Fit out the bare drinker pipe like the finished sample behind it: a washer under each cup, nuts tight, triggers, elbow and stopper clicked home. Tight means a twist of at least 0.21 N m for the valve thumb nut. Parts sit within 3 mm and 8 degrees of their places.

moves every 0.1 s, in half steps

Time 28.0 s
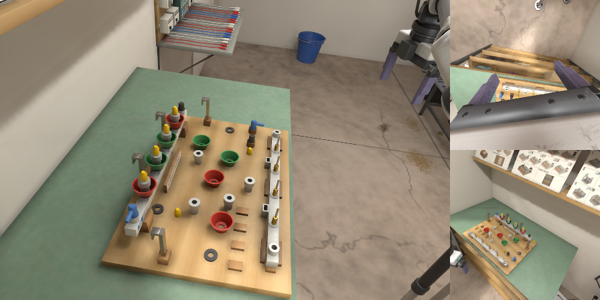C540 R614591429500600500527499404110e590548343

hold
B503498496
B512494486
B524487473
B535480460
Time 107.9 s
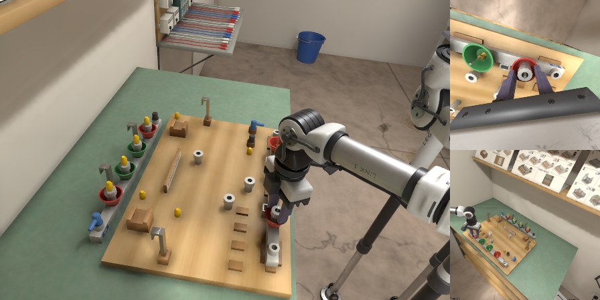C540 R540642369501600500545500411036e602569305

R500500500500386500500
R500500500500386500500
R500500500500388500500
R500500500500388500500
R500500500500386500500
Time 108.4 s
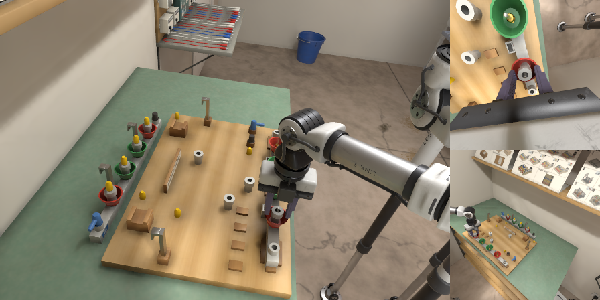C540 R540642369501600500600499494036e602568305

R500500500500386500500
R500500500500386500500e500502500
R500500500500386500500
R500500500500388502500
R500500500500388500500
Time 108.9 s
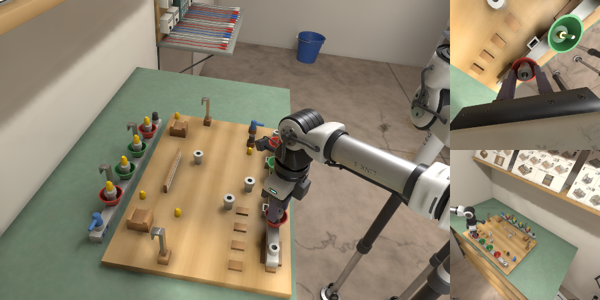C540 R540642369501600500555499583036e602567305

R500500500500386500500
R500500500500386500500
R500500500500388500500
R500500500500388500500
R500500500500386500500
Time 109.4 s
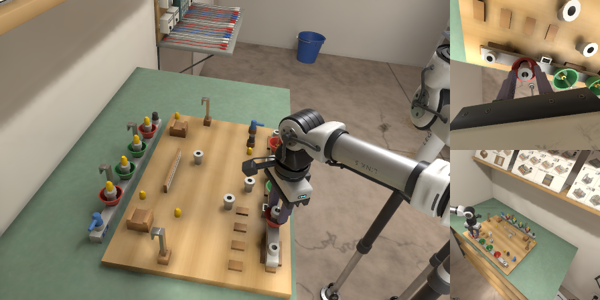C540 R540642369501600501456500590036e602565305

R500500502500386500500
R500500500500386500500
R500500500500386500500e500496502
R500500500500386500500
R500500500500394500500
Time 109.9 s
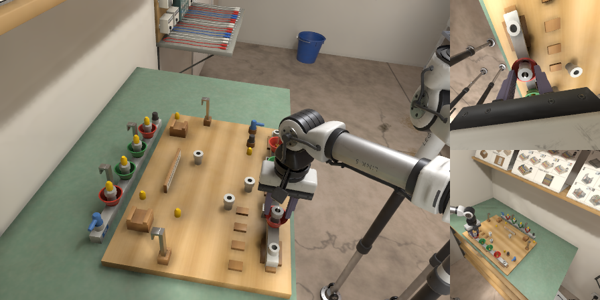C540 R540642369500600501400500507036e602563306

R500498500500434500500
R500500500500476500500
hold
R500500500500500500482
hold
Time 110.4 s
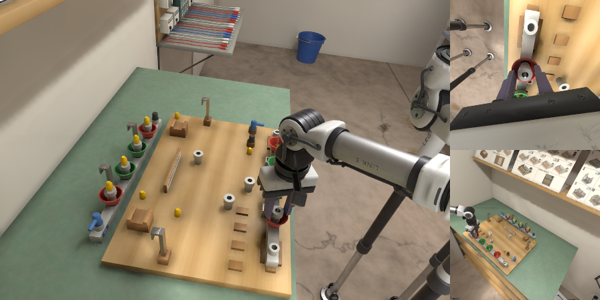C540 R540642369500600501403501477036e602562306

hold
hold
hold
hold
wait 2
R500500500500546500500
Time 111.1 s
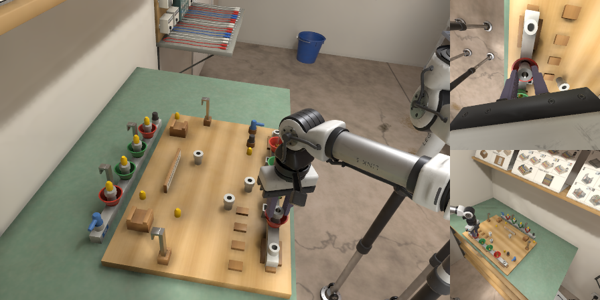C540 R540642369500600501402501480027e602562306

R500500500500592500500e500510498
R500500500500612500500
R500500500500614500500
R500500500500614500500
R500500500500614500500e500512498
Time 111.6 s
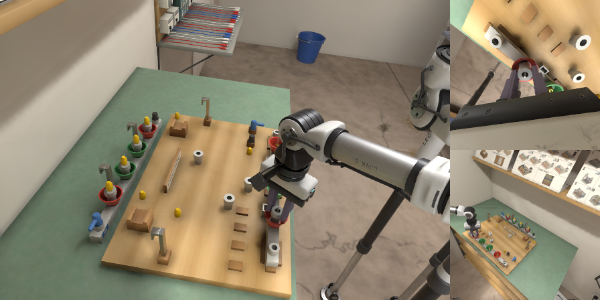C540 R540642369501600500432500574027e602564306

R500500500500614500500
R500500500500614500500
R500500500500612500500
R500500500500612500500e502510498
R500500500500614500500
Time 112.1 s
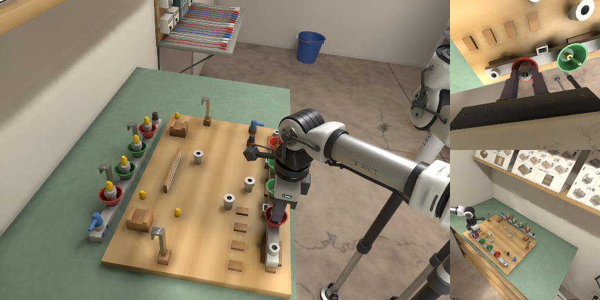C540 R540642369501600500529500596027e602566305

R500500500500614500500
R500500500500614500500
R500500500500614500500
R500500500500614500500e502508498
R500500502500614500500
